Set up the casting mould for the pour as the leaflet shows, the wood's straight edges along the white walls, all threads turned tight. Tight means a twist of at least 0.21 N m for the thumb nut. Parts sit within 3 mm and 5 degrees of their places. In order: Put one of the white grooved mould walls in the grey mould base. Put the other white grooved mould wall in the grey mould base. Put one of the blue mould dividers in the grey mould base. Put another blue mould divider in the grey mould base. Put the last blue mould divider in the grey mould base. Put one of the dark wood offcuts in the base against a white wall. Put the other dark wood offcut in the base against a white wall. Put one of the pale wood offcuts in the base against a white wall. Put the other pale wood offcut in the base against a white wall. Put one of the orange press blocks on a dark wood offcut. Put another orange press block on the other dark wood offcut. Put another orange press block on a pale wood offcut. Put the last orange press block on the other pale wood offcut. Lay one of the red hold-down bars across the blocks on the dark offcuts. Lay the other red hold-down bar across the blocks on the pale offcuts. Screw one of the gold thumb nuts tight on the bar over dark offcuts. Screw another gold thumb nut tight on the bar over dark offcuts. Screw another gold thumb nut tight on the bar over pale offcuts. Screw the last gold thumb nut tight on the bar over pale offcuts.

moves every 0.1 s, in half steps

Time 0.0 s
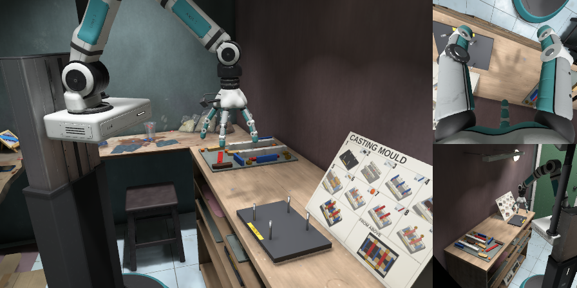C519 R506581496500600500532500595158t500410647i585472647m553573647r447573647l415472647e428454506

R497498499
B502503505
B506511517
B511522532
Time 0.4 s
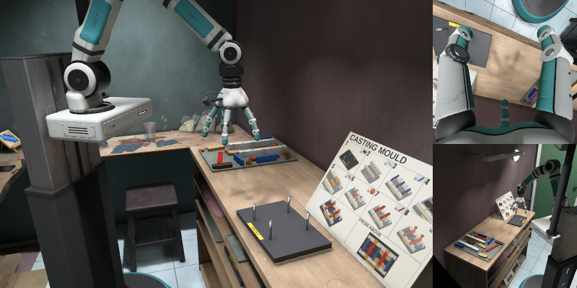C519 R509581502500600500529500596158t500410647i585472647m553573647r447573647l415472647e430454509

B516532547
B520540558
B522545565
B523546568
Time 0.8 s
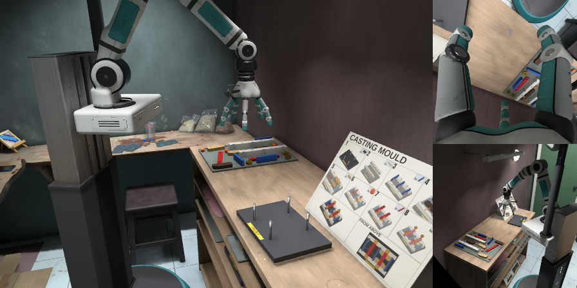C519 R524581542499600500511500599158t500410647i585472647m553573647r447573647l415472647e443454531

B522544566
B519540559
B516533549
B512524535
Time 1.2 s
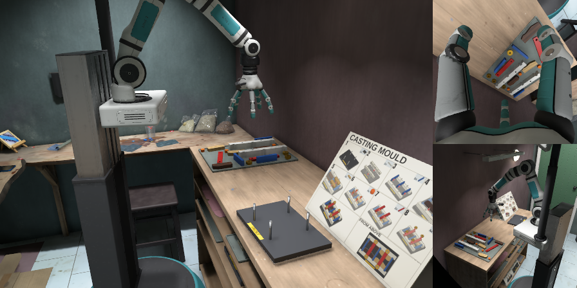C519 R530581580500600499494501600158t500410647i585472647m553573647r447573647l415472647e452454557

B507513519
hold
hold
hold
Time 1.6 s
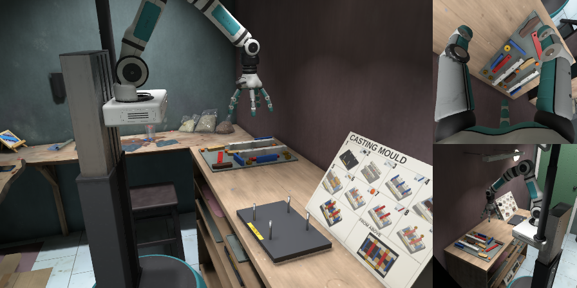C519 R530581583500600500493500600158t500410647i585472647m553573647r447573647l415472647e454454562

hold
hold
hold
hold
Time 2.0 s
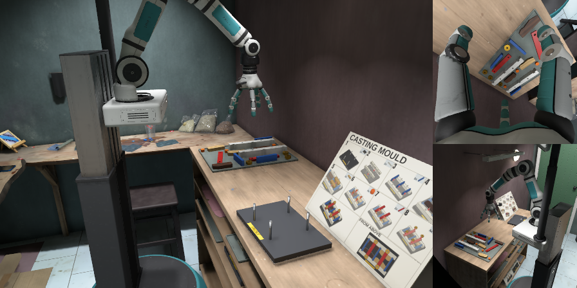C519 R530581584499600500492500600158t500410647i585472647m553573647r447573647l415472647e454454563

hold
R497502499
R497514499e501516502
R499530498e500532500
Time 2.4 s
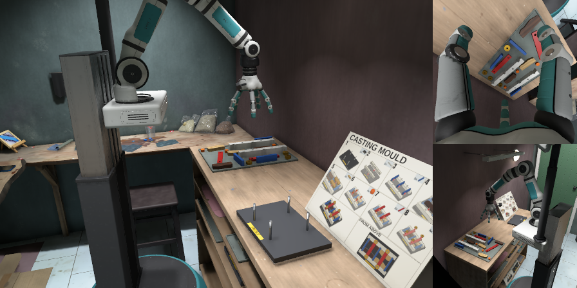C519 R530584584500600500493500600158t500410647i585472647m553573647r447573647l415472647e454455563

R499542496e502542499
R497548497e505544502
R497544497e503542501
R497540499e503542501
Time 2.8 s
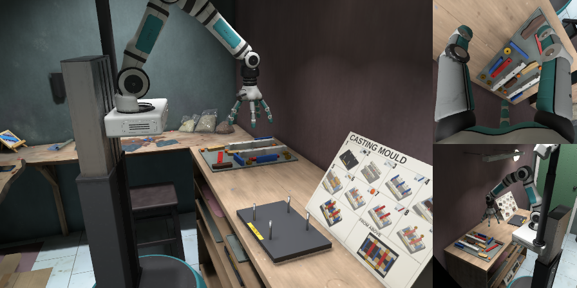C519 R530594584499600500493500600158t500410647i585472647m553573647r447573647l415472647e455465563

R499536498e500540500
R499536496e500540500
R497536497e500540500
R497536499e500540500
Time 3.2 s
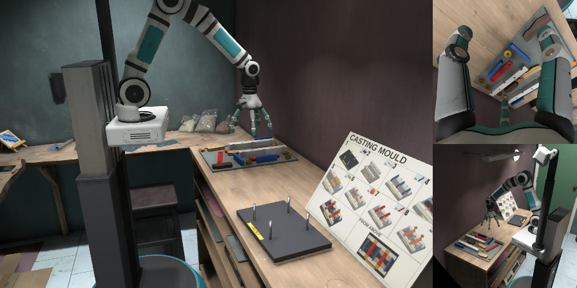C519 R530603584499600500493500600158t500410647i585472647m553573647r447573647l415472647e455473563

R497530499e496538499
R499516498e493528498
hold
hold
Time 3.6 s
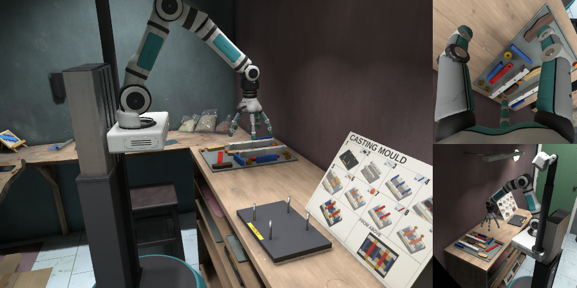C519 R530606584500600500493500600158t500410647i585472647m553573647r447573647l415472647e454479562

hold
hold
hold
Ri502499499l498499499
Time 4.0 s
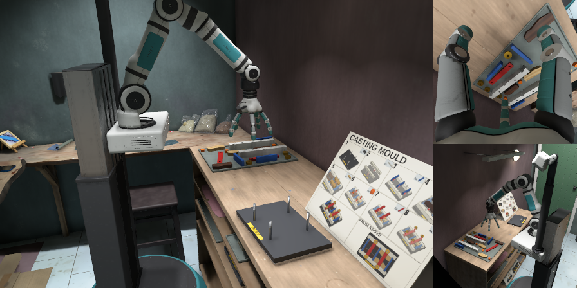C519 R530606584500600500493500600158t500410647i585472647m553573647r447573647l415472647e454479562

R497498497i510497495l490497495
Ri519494489l481494489
Ri518494489l482494489
Ri516495489l484495489
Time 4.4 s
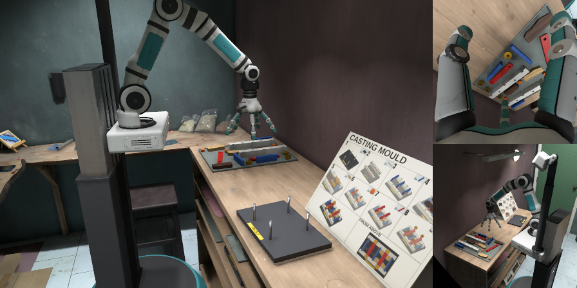C519 R530606584500600500493500600158t500410647i603466637m553573647r447573647l397466637e454479562

Ri512496491l488496491
hold
hold
R500498500
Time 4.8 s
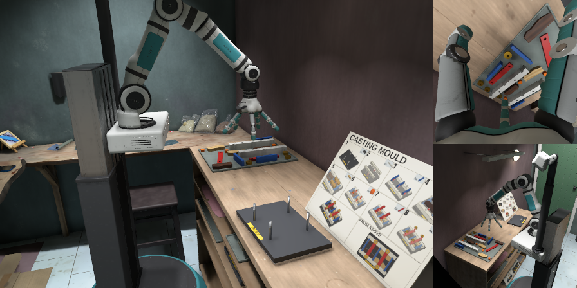C519 R530606584500600500493500600158t500410647i613463629m553573647r447573647l387463629e454479562

R502492506t500504500m498497500r502497500
R505484513500498500500t500504501m498497501r502497501
R508480516t500516504i498501502m491488504r509488504l502501502
R509482518500498500500t500501500i500500499m499499500r501499500l500500499
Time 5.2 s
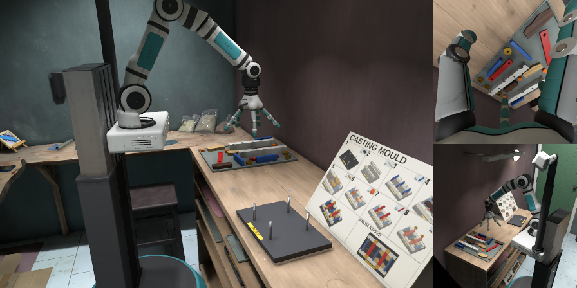C519 R531603587499600499492500600153t500417648i613463629m550568648r450568648l387463629e454479563

R510488522500496500500t500501499i500500499m499498499r501498499l500500499
R513492525t500500497i501500499m499499497r501499497l499500499
R518500532502496499500t500507499m496494499r504494499
R520506539502496499500t500509499m495493499r505493499
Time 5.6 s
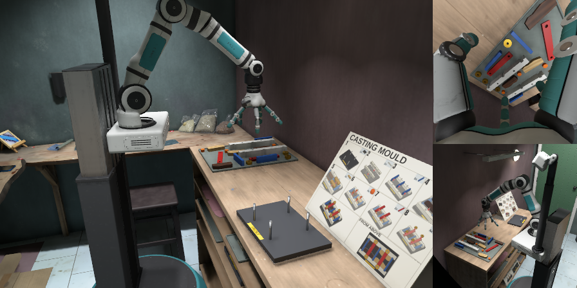C519 R536602594499600500489500599139t500423647i613464629m545562647r455562647l387464629e456481566

R521508541500496500500t500510500m494492500r506492500
R521510541500494500500t500508500m494491500r506491500
R519514540502494499500t500506500m493491500r507491500
R517520536502496499500t500505500m494492500r506492500
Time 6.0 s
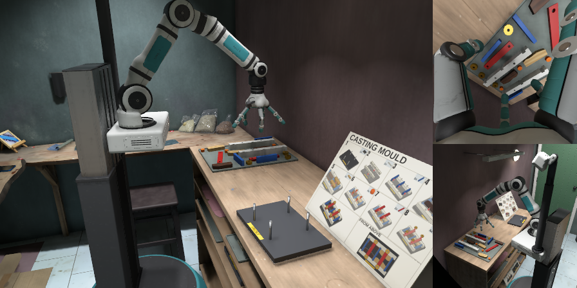C519 R540605602499600500485500599118t500432647i613464629m539553647r461553647l387464629e462485570

R517524534501496497500t500506500m494492500r506492500
R518526534499494498500t500507500m497496500r503496500
R518526534500494500500t500508500m497496500r503496500
R516528533502494499500t500508500m497495500r503495500
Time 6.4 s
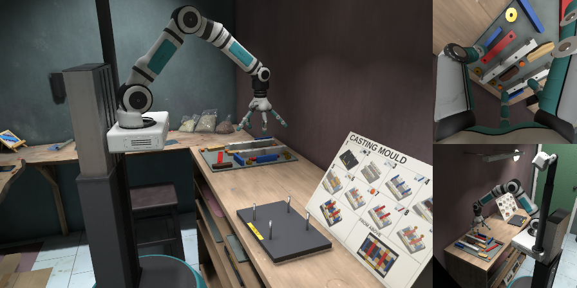C519 R545612612499600499481501598099t500441647i613464629m533546647r467546647l387464629e468490576

R514532527502496499500t500508500m495493500r505493500
R510536522502496499500t500509500m494491500r506491500
R510538522502496499500t500510500m493491500r507491500
R509538520499496498500t500511500m497496500r503496500
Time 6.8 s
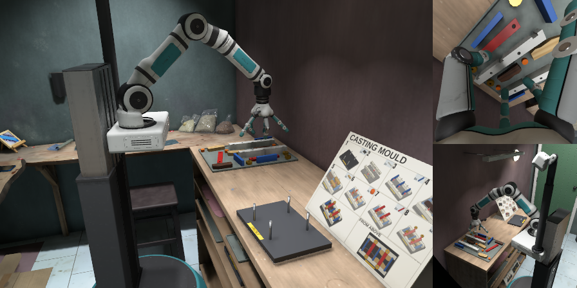C519 R548619616499600500478500598079t500451647i613464629m527538647r473538647l387464629e474497580

R508534516499496498500t500511500m497496500r503496500
R506530511502496499500t500510500m496495500r504495500
R502526506t500505500m494492500r506492500
R500524500500498500500t500506500m493491500r507491500
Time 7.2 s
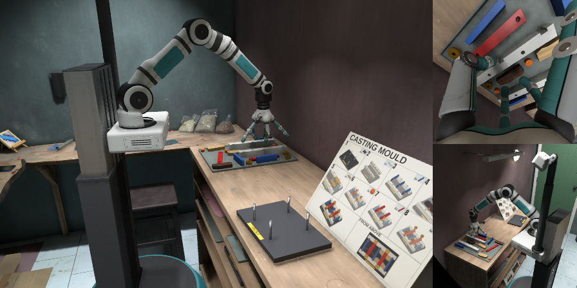C519 R549627620500600500475500597061t500463647i613464629m523532647r477532647l387464629e477501583

R500522500t500505500m493490500r507490500
R501522502502498499500t500505500m497495500r503495500
R498512501t500505500m497496500r503496500
R499502498t500504498m497496498r503496498
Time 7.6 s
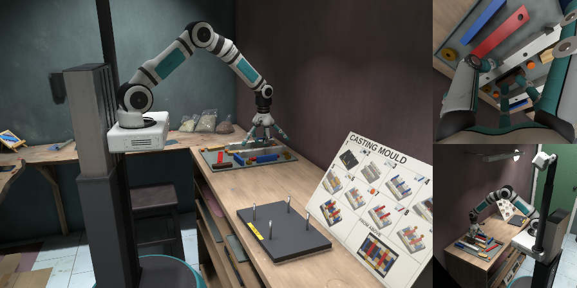C519 R550631620500600500474500597042t500470647i613464629m517523647r483523647l387464629e479504584

Rt500511495i496501504m493491495r507491495l504501504
Rt500501500i500499500m500499500r500499500l500499500
Rt500500501i500499500m500499500r500499500l500499500
Rt500505498i499501501m497496498r503496498l501500501
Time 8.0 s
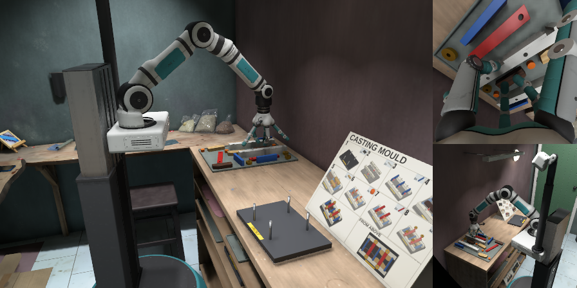C519 R550631620500600500474500597034t500474645i612463630m514519645r486519645l388463630e479504584

R497496497t500499501i501500499m501503501r499503501l499500499
hold
R497496497
Rm502502501r498502501
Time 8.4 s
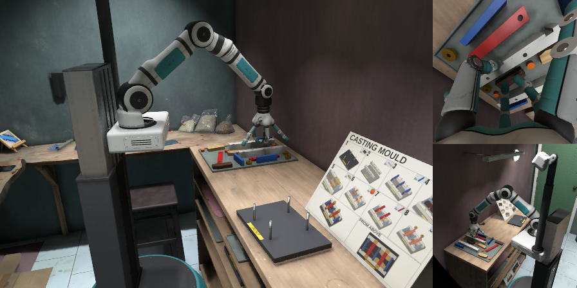C519 R549631620500600500474500597037t500473646i613463629m515522646r485522646l389464631e479504583

hold
hold
R499506498
R499516498
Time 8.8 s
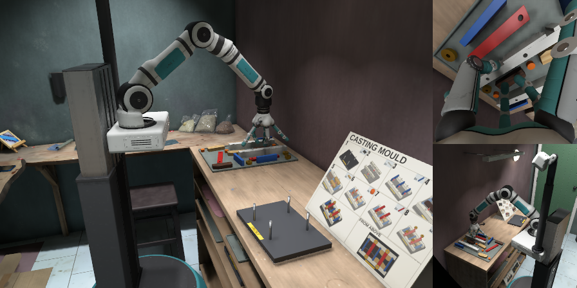C519 R550632620500600500474500597038t500473646i613463629m516522646r484522646l389464631e479504584

R499520498499498498500
R497518499
R497518499500500500500
R499520498
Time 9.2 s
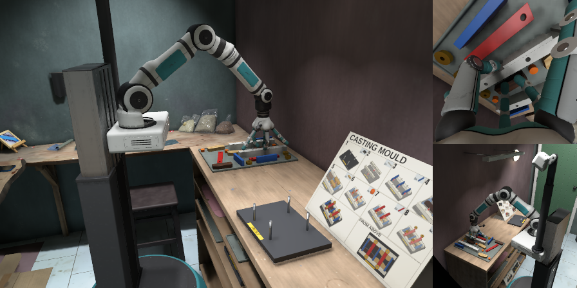C519 R550637620500600500473500596038t500473646i613463629m516522646r484522646l389464631e481506585

R499522498
R497520499
R497510499
hold
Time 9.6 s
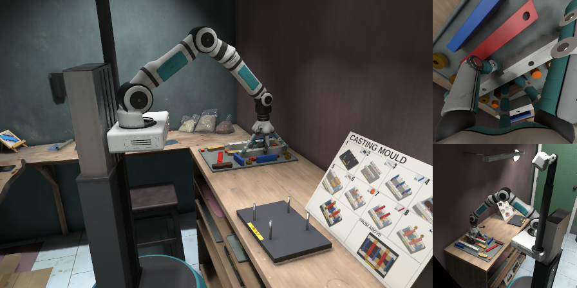C519 R550641620500600500473500596038t500473646i613463629m516522646r484522646l389464631e482509585

hold
Rt500501500m499499500r501499500
Rt500504500m497496500r503496500
hold
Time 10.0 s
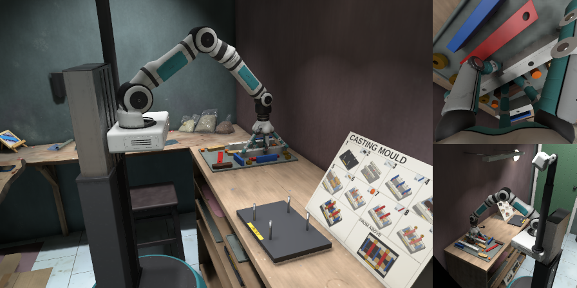C519 R550641620500600500473500596035t500474646i613463629m515521646r485521646l389464631e482509585

Rt500504500m497496500r503496500
Rt500504500m497496500r503496500
Rt500504500m497496500r503496500
Rt500504500m497496500r503496500
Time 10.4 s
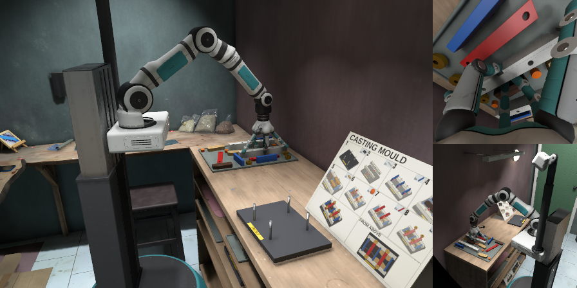C519 R550641620500600500473500596024t500480647i613463629m512516647r488516647l389464631e482509585

Rt500501500m499499500r501499500
Rt500505497i498501502m497495497r503495497l500500499
Rt500511493i494502505m494491493r506491493l502501502
Rt500515491m492488491r508488491l505502505
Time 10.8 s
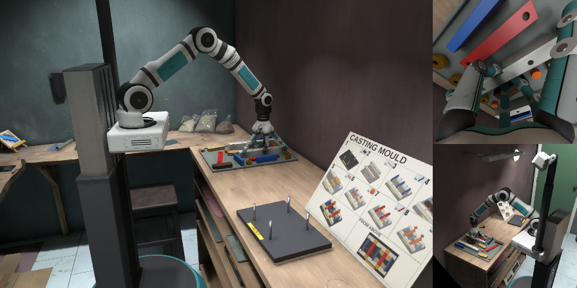C519 R550641620500600500473500596019t500482645i609464632m510514645r490514645l392465633e482509585

Rt500511494i494502505m494491494r506491494l506502505
Rt500508496i494502505m496494497r504494497l506502505
Ri494502505l505502504
Ri494502504l504501503
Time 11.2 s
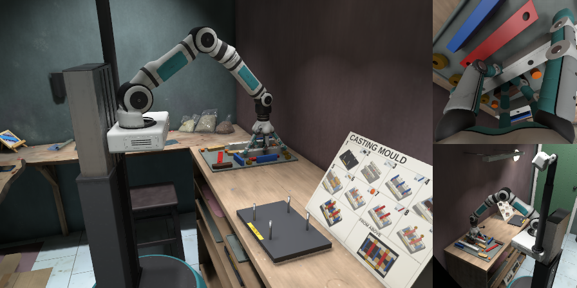C519 R550641620500600500473500596019t500482645i603467638m510514646r490514645l398467638e482509585

R499492496i494502504
R499468490t500509495i494502504
R499440475i493502504
R503426442500506500500
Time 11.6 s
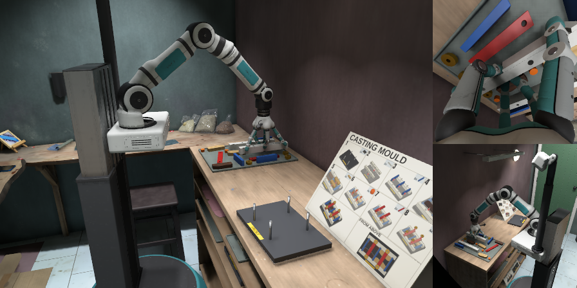C519 R550632616500600500474500597019t500482645i595469642m510514646r490514646l400467640e480505583

R503430408500514500500t500511494i496501502m495492495r505492495
R505442388500522500500t500512494i496501502m494491495r505491495
R504454380500528500500t500513493m494490494r506490494
R504462375498532501500i497501501
